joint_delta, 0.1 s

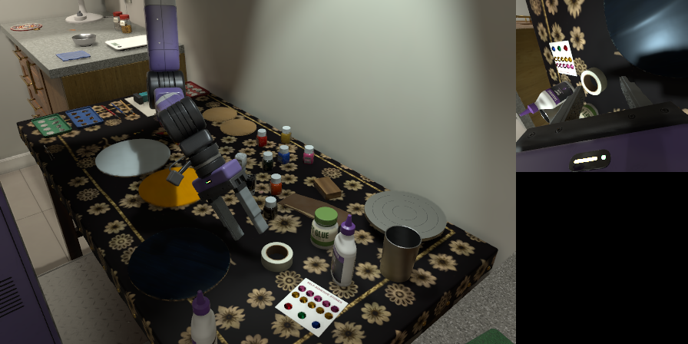R joints 138 9 -25 98 27 -77 52, 167 -536 59, 17 -58 -80, -23 76 -61, 67. Torso joints 425. Camera -251 -1070 618, 54 65 -53, 77 -64 0

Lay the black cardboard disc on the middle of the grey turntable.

R498498501491500509494500
